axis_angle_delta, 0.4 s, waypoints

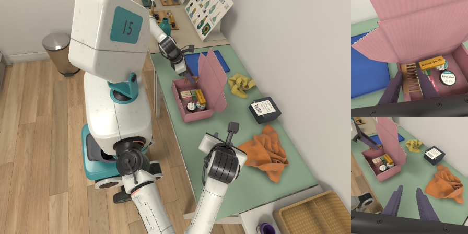R 374 -244 250, 48 47 -74, 70 -71 0, 38. L 436 176 107, 56 -9 -82, -17 -99 -1, 43. Base. Camera 75 -427 844, 23 45 -86, 95 -30 10

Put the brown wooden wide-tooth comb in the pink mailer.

right position: 0.0 0.0 0.0; rotation: 0.87 -0.15 0.47 0.1
left position: -2.2 -11.0 -0.9; rotation: -0.10 0.00 1.00 7.3; gripper: 3.3
base: 0.0 0.0 0.0
